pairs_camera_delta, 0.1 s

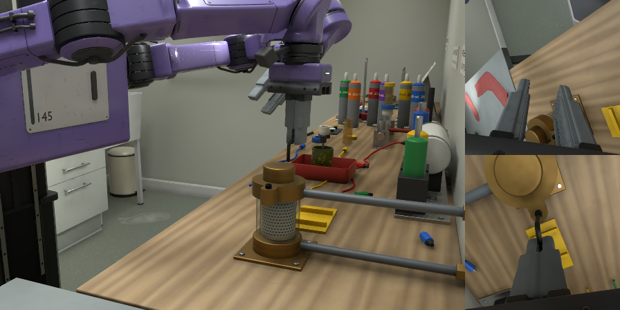R 109 -31 791, -2 98 20, -82 -13 55, 4. L 58 -103 893, -63 76 -15, 64 62 45, 30. Base. Camera 323, 0 -98 -22

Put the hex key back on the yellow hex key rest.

R: position x=-9 y=-19 z=-8 rotation rx=-0.9 ry=-8.0 rz=-1.3 grip=-3 | L: position x=-32 y=+18 z=-33 rotation rx=-12.3 ry=-19.7 rz=+14.2 | base forward=+0 left=+0 turn_left=+0.0
